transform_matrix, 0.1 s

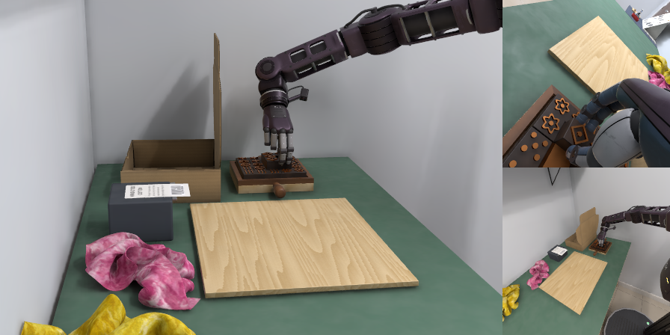R 477 -376 843, 1 4 -100, -1 100 4, 22, tips 12 22 104, 20 57 105, 5 57 105, -8 35 47, -18 35 43. Base. Camera 749 1040 1224, -14 -95 -27, -99 14 1
matrix: -1.000 -0.005 0.012 0.477 -0.005 0.999 0.036 -0.376 -0.013 0.036 -0.999 0.843; gripper: 0.022; thumb: 0.012 0.022 0.104; index: 0.020 0.057 0.105; middle: 0.005 0.057 0.105; ring: -0.008 0.035 0.047; little: -0.018 0.035 0.043
base: 0.000 0.000 0.000

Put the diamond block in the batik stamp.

matrix: -1.000 -0.005 0.013 0.477 -0.005 1.000 0.010 -0.375 -0.014 0.010 -1.000 0.837; gripper: 0.008; thumb: 0.015 0.040 0.099; index: 0.019 0.047 0.103; middle: 0.004 0.050 0.102; ring: -0.008 0.035 0.048
